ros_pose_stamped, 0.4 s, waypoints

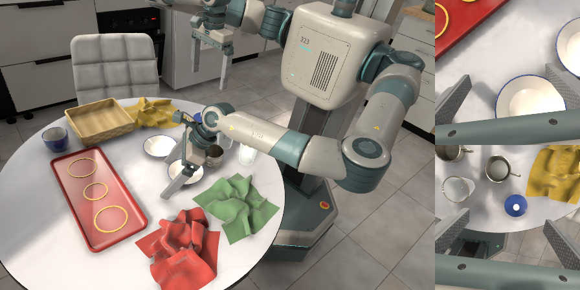R 419 -210 939, 0 0 -100, 0 -100 0, 128. L 694 -67 755, 38 -32 -87, -65 -76 0, 128. Camera 1058 428 1409, -58 -50 -64, -72 69 11
right_pose: {position: {x: 0.4192, y: -0.2099, z: 0.9385}, orientation: {x: -1.000, y: 0.000, z: 0.001, w: 0.001}}
right_gripper: {position: 0.1280}
left_pose: {position: {x: 0.6938, y: -0.0668, z: 0.7548}, orientation: {x: 0.907, y: -0.332, z: 0.241, w: 0.090}}
left_gripper: {position: 0.1280}

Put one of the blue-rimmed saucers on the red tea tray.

right_pose: {position: {x: 0.4191, y: -0.2099, z: 0.9385}, orientation: {x: -1.000, y: 0.000, z: 0.000, w: 0.001}}
left_pose: {position: {x: 0.6899, y: -0.0658, z: 0.7919}, orientation: {x: 0.907, y: -0.332, z: 0.241, w: 0.090}}
